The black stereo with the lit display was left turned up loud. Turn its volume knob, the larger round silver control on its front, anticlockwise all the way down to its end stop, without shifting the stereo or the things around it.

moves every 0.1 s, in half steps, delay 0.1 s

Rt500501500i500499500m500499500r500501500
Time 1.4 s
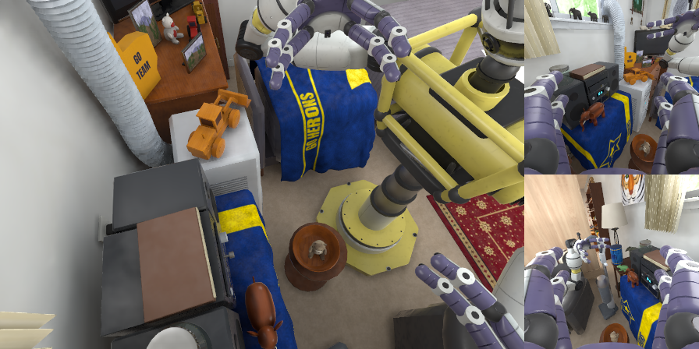C560 R533587361493507401401513508202t529383735i529616735m471616735r471384735e487668505 L553620248423507563564507577202t529617735i529383734m471383734r471617734e646728208

R496506494504502502500t500512500i500488500m500488500r500512500
R489514486511508505500
R480524476520514509500t500510499i500489499m500489499r500511499
R475534467527518512500t500506499i500490499m500490499r500510499
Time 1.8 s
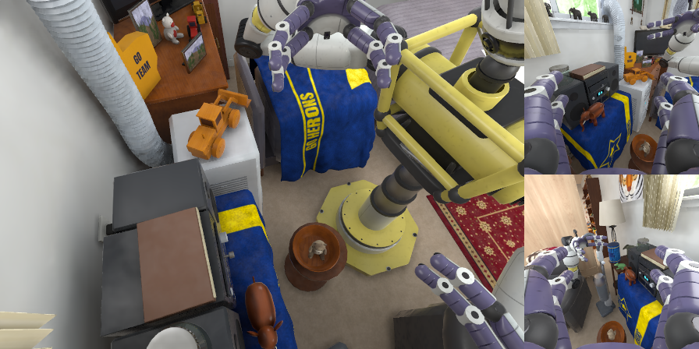C560 R531590359488513402401509513183t529396735i529604735m471604735r471396735e485662504 L553620248423507563564507577202t529617735i529383734m471383734r471617734e645728208

R469540462530520516500t500505500i500489500m500489500r500511500
R468544459531520518500t500506500i500488500m500488500r500512500
R469548462530518520500t500508500i500488500m500488500r500513500
R469550462532518521500t500508500i500488500m500488500r500512500
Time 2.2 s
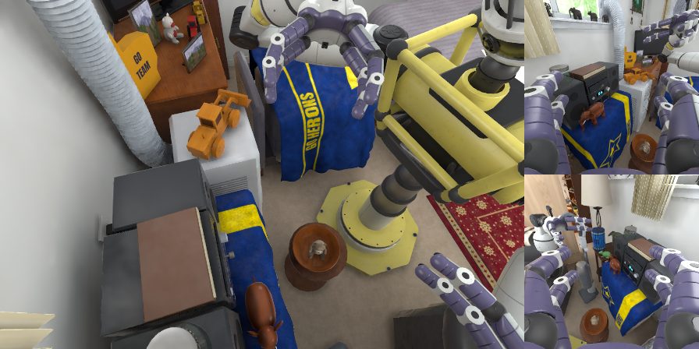C560 R524600351473530408404493526160t529404734i529589734m471589734r471411734e482647495 L553620248423507563564507577202t529617735i529383734m471383734r471617734e645728208

R467554461531518523500t500508500i500488500m500488500r500512500
R468556459530516525500t500508500i500488500m500488500r500512500
R467558461529516524500t500509500i500488500m500488500r500512500
R469560462528516526500t500510500i500488500m500488500r500512500
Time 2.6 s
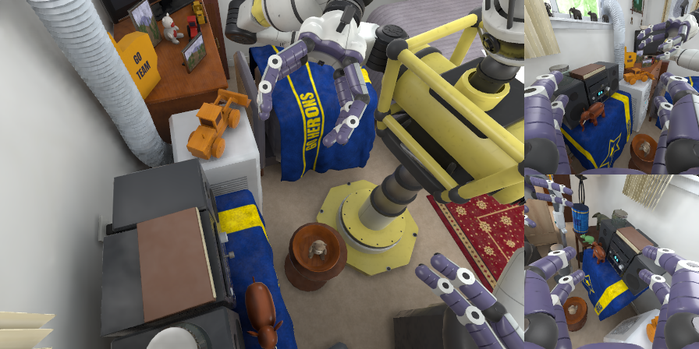C560 R516612343458542420410471532135t529415734i529575734m471575734r471426734e480636483 L553620248423507563564507577202t529617735i529383734m471383734r471617734e646728208

R470562460528514526500t500510500i500488500m500488500r500512500
R469564462527514528500t500510500i500488500m500488500r500512500
R468566464525514527500t500510500i500488500m500488500r500512500
R471570463523514528500t500510500i500488500m500488500r500512500
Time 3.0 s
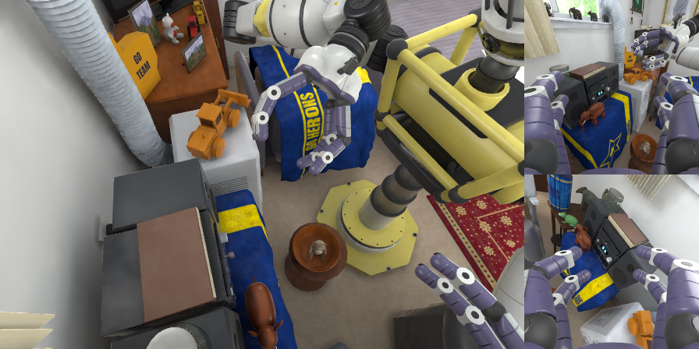C560 R509625336442546432421448532107t529428734i529560734m471560734r471440734e480630470 L553620248423507563564507577202t529617735i529383734m471383734r471617734e646728208

R471572463523514528500t500512500i500488500m500488500r500512500e499480434
R470574464520514529500t500512500i500488500m500488500r500512500e509452447
R470576464520514529500t500512500i500488500m500488500r500512500e511446448
R472576465518514528500t500512500i500488500m500488500r500512500e515438443
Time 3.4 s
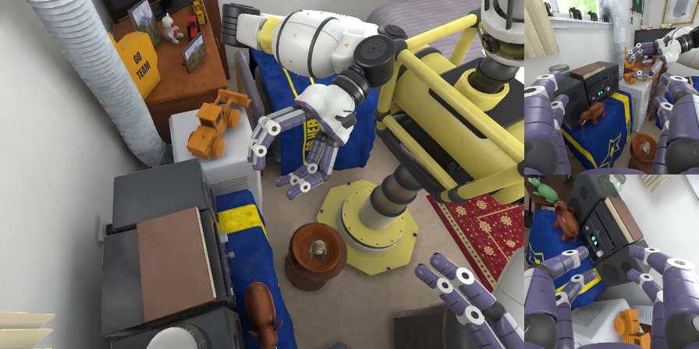C560 R501639329427541445437429531078t529443734i529546735m471546735r471455734e481623458 L553620248423507563564507577202t529617735i529383734m471383734r471617734e645728208

R471580467517514525500t500512500i500488500m500488500r500512500e518446431
R473580468514514526500t500512500i500488500m500488500r500512500e523442425
R472582470513516524500t500512500i500495500m500495500r500505500e525458410
R470584469513518524500t500512500i500495500m500495500r500505500e527474398
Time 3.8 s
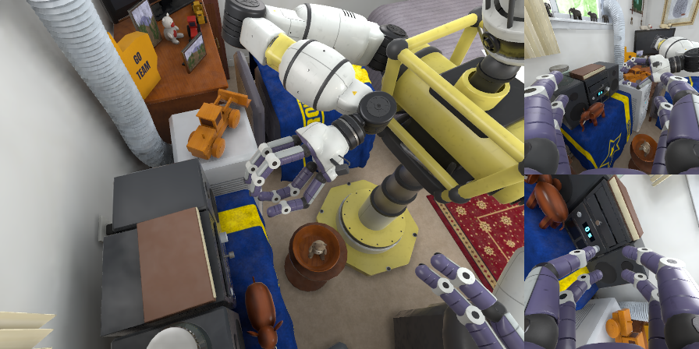C560 R495655322414529457456415530049t529458734i529532734m471532734r471468734e485612442 L553620248423507563564507577202t529617735i529383734m471383734r471617734e645728208

R472584470511518520500t500512500e530480395
R472582470508518521500t500501499i500495499m500495499r500505499e529500392
R476580471507518519500t500502499i500491498m500491498r500508498e531512393
R478576475505518513500t500501500i500498500m500498500r500501500e539494399
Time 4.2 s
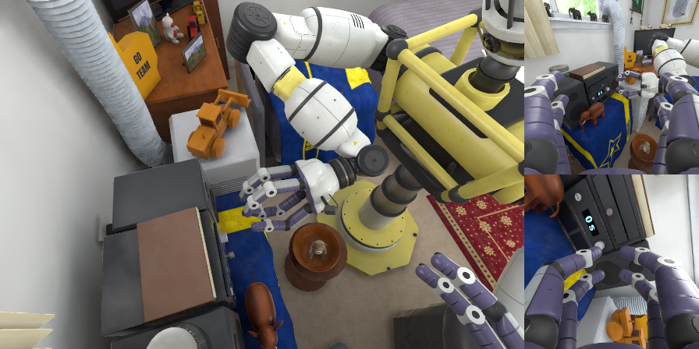C560 R488671317406516470475408530037t529466734i529528734m471528734r471473734e491612420 L553620248423507563564507577202t529617735i529383734m471383734r471617734e646728207

R482558481503516512500t500506500i500497499m500497499r500503499e552470405
R487542485503512508500t500507499i500495498m500495498r500505498e550466424
R493530492502508501500t500499500i500502500m500502500r500498500e531478457
Rt500499501i500505502m500505502r500495502
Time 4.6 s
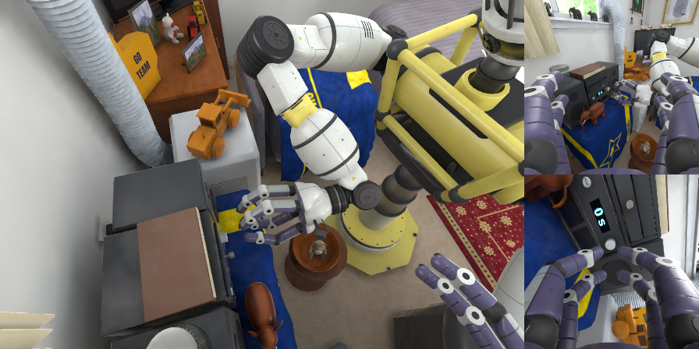C560 R485681314402507479486406532026t529472733i529523732m471523732r471477732e501607403 L553620248423507563564507577202t529617735i529383734m471383734r471617734e646728208

hold
R500500500
hold
R489500495500500500500
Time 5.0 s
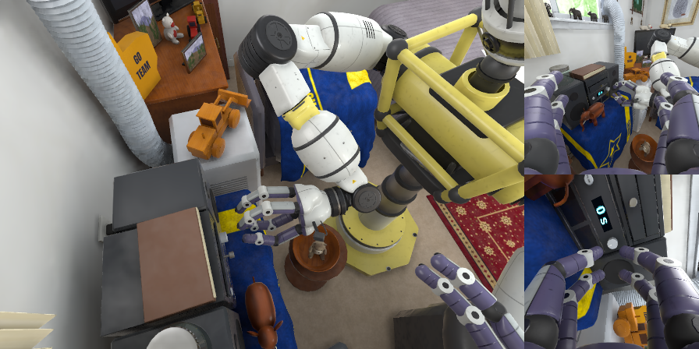C560 R485681314403509480485406531033t529470735i529529735m471529735r471471735e501607403 L553620248423507563564507577202t529617735i529383734m471383734r471617734e646728208

R471500491499500502500
R457502489e495500511
R452502489499502502500e495496511
R460500491498500504500e497498507
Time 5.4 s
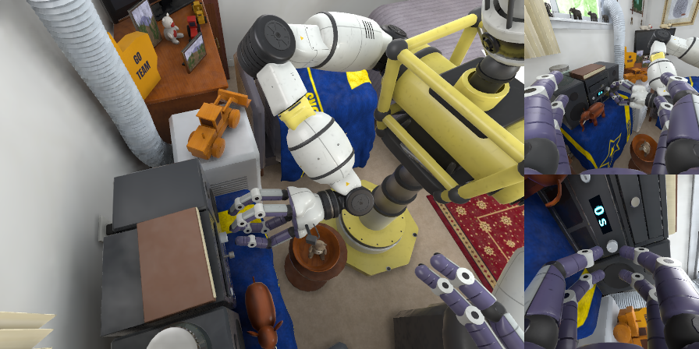C560 R477681312402508481486406532033t529470735i529529735m471529735r471471735e500607405 L553620248423507563564507577202t529617735i529383734m471383734r471617734e646728208

R470500493499500502500t500501500i500499500m500498500r500502500e497498507
R479500497t500505500i500495500m500495500r500505500
R490500498m500495500
R496500500t500505500i500495500m500495500r500505500
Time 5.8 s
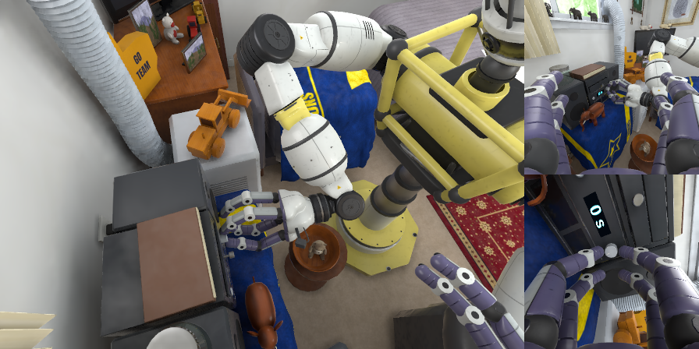C560 R473681311402507481487406532027t529474735i529526735m471525735r471474735e500607406 L553620248423507563564507577202t529617735i529383734m471383734r471617734e646728208

R497500501t500501499i500499499m500499499r500501499
Rt500503499i500495498m500496498r500504498
R498500499t500506498i500491497m500492497r500508497
R498500499t500508498i500490497m500491497r500509497
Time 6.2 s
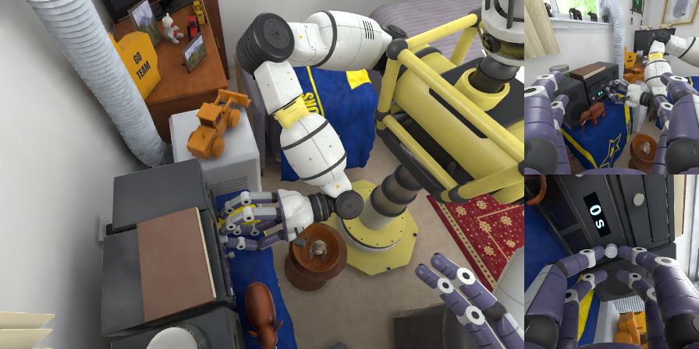C560 R472681311402507481487406532024t529475734i529524734m471521733r471479733e499607406 L553620248423507563564507577202t529617735i529383734m471383734r471617734e646728208

hold
Ri500489497m500496499r500504499
R497496501511500505500
R497492501531500510500
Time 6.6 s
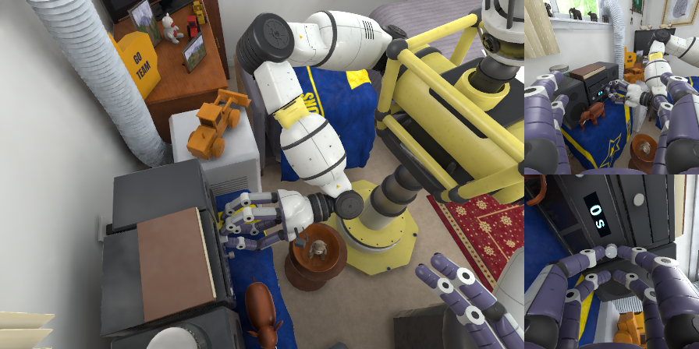C560 R472681311402506481488405530023t530475735i529524734m471514731r471486731e500606406 L553620248423507563564507577202t529617735i529383734m471383734r471617734e646728208

R497488501552500515500e539448472
R497484501570498521500e557430462
R499480497581498524500e567424458
R500480496586500524500e572426458
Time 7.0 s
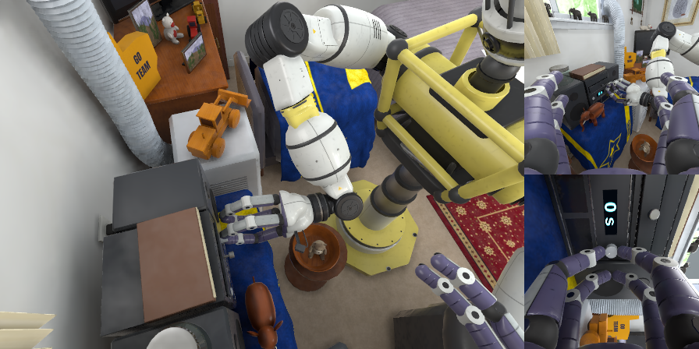C560 R472678311402500480503401484023t530475734i529524735m471513731r471486731e510594399 L553620248423507563564507577202t529617735i529383734m471383734r471617734e645728208

R501480492583502520500e573434461
R500480489585500521500e577438460
R501482487582500522500e562452469
R502484486582500522500e534474483
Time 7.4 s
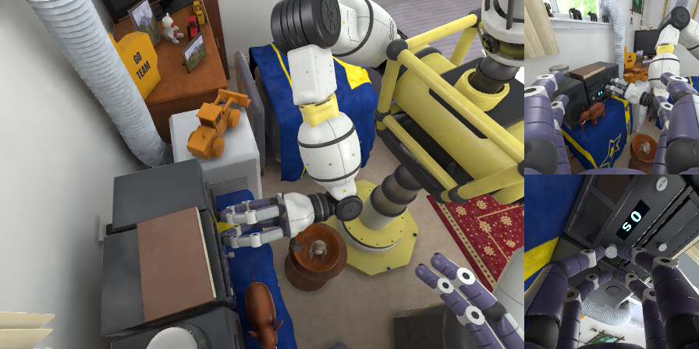C560 R473674309403495478519430431023t530475735i529524735m471513731r471487731e525582390 L553620248423507563564507577202t529617735i529383734m471383734r471617734e645728208

R503488484582500522500e511492496
R503490484584498523500e504496500
R504494482581498524500e490504507
R504496482583496525500e499500502
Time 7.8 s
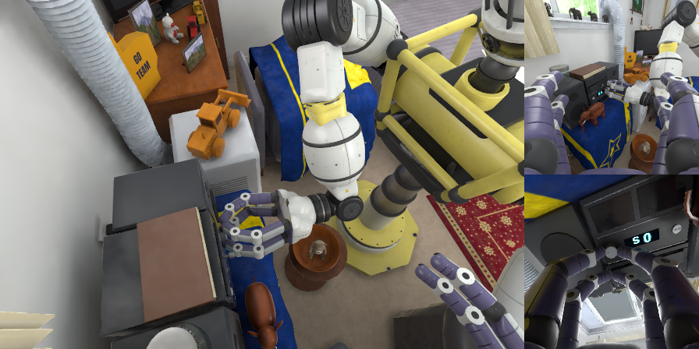C560 R474672306404494474527486405023t530475735i529524735m471513731r471487731e527580390 L553620248423507563564507577202t529617735i529383734m471383734r471617734e646728208

R502500481580496523500e490504507
R505502480581496524500e496500505
R504506482581496524500e496502505
R506508483582494526500e497502503
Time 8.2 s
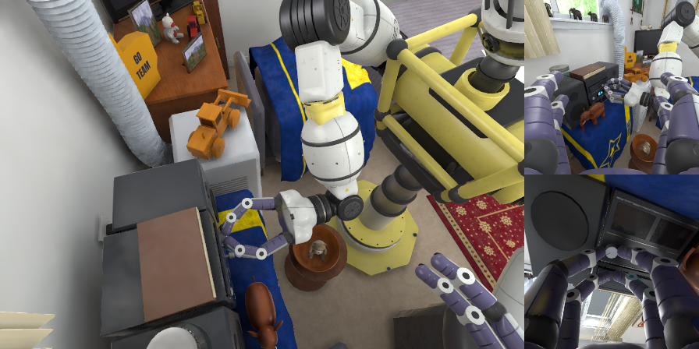C560 R475673302405495469526545415023t530476734i529524735m471513731r471487731e527580390 L553620248423507563564507577202t529617735i529383734m471383734r471617734e645728208

R502510486579496525500e478510514
R501510487570496521500e464520521
R500510489562496517500e475514517
R501510492552496515500e477510516
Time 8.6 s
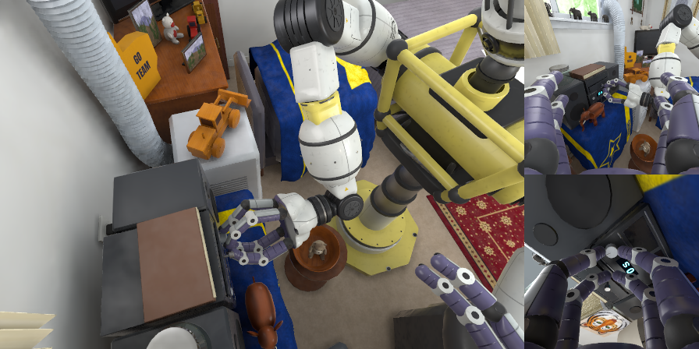C560 R475675299406498465517585451023t530476734i529525735m471513731r471487731e523583393 L553620248423507563564507577202t529617735i529383734m471383734r471617734e646728208

R501508494543496513500e490506508
R499508497534496511500e504494500
R501504498521498507500
R500502500510498502500
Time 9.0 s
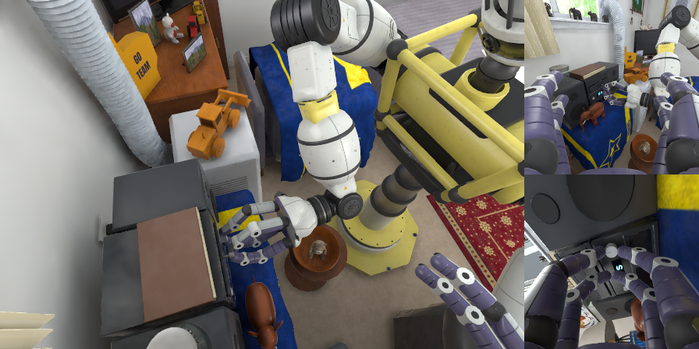C560 R476677298407500463510596474022t530477734i529524735m471513731r471487731e523582392 L554620248423507563564507577202t529617735i529383734m471383734r471617734e646728208

hold
hold
hold
Rt500503499i500495498
R502500501t500499500i500501500
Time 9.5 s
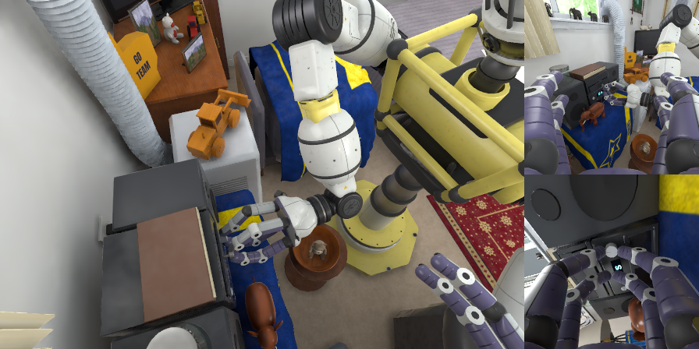C560 R476677298407501463510596475025t530475734i529526735m471513731r471487731e523582393 L553620248423507563564507577202t529617735i529383734m471383734r471617734e646728208

Rt500498500i500502500m500503500r500497500
R505500502t500496500i500504500m500505500r500495500
R517500506t500489500i500510500m500516502r500484502
R535498509t500497500i500502499m500509502r500492502
R560494514t500488500i500511499m500518502r500482502
R579488518t500485500i500516500m500522502r500478502e526490481
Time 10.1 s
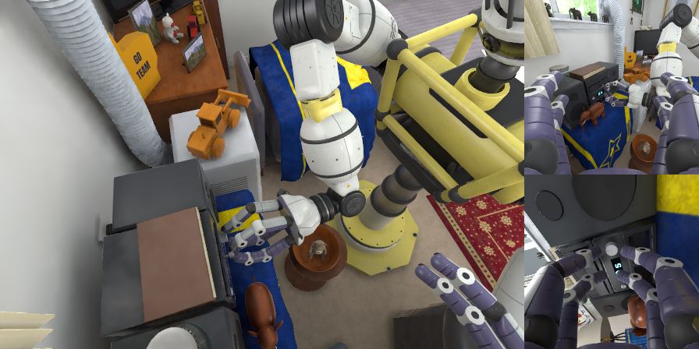C560 R481677300407501463511596476038t530468734i529532735m471525733r471475733e524581392 L553620248423507563564507577202t529617735i529383734m471383734r471617734e646728208

R585480521499502502500e531486479
R582476522m500513501r500487501e531486481
R564478518i500503500e518492489
R547482513e500504496
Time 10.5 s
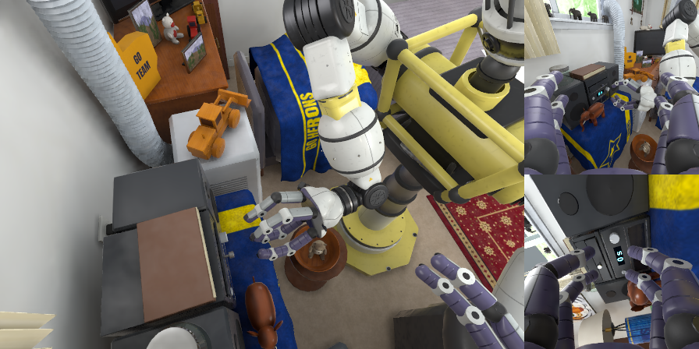C560 R498673304407501462511596476069t530453735i529547735m471546734r471454734e529578390 L553620248423507563564507577202t529617735i529383734m471383734r471617734e645728208

R526488505e492510499
hold
hold
hold
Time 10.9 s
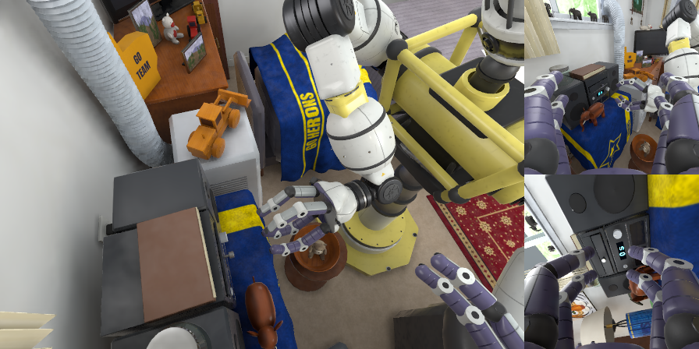C560 R502671305407501463511596475070t530453735i529548735m471547734r471453734e528579390 L553620248423507563564507577202t529617735i529383734m471383734r471617734e646728208

R500498500
hold
R500498500
hold
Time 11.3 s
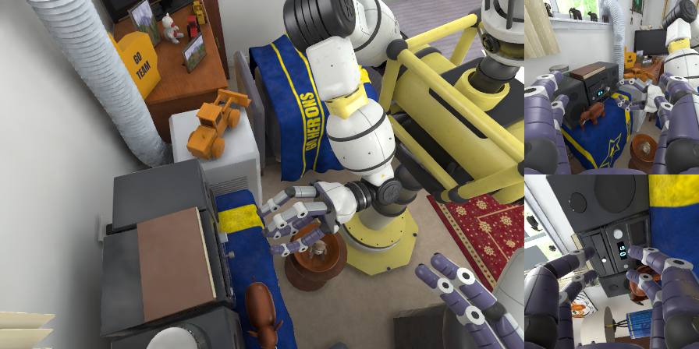C560 R502670305407500463510596475070t530453735i529548735m471547734r471453734e528579390 L553620248423507563564507577202t529617735i529383734m471383734r471617734e646728208

hold
hold
hold
hold
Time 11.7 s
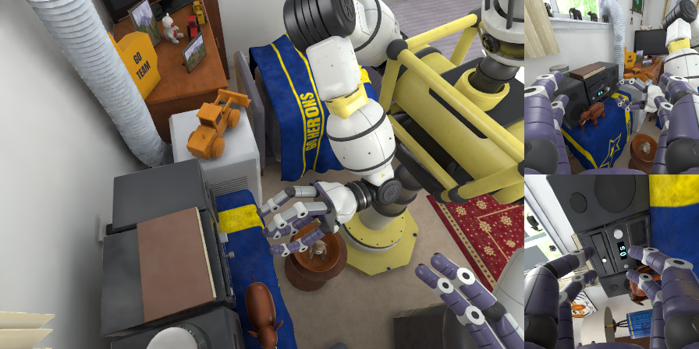C560 R502670305407500463510596475070t530453735i529548735m471547734r471453734e528579390 L553620248423507563564507577202t529617735i529383734m471383734r471617734e646728208

hold
hold
hold
hold
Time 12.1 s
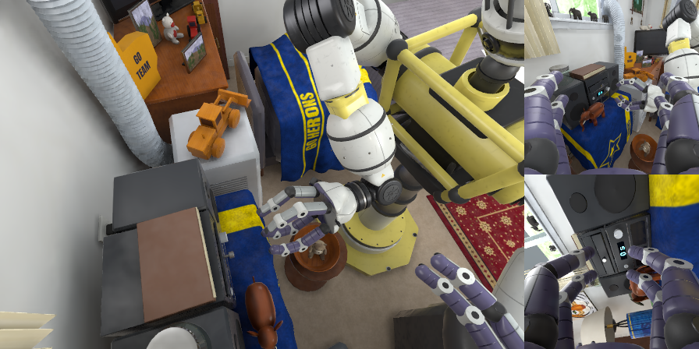C560 R502670305407500463510596475070t530453735i529548735m471547734r471453734e528579390 L553620248423507563564507577202t529617735i529383734m471383734r471617734e646728208

done
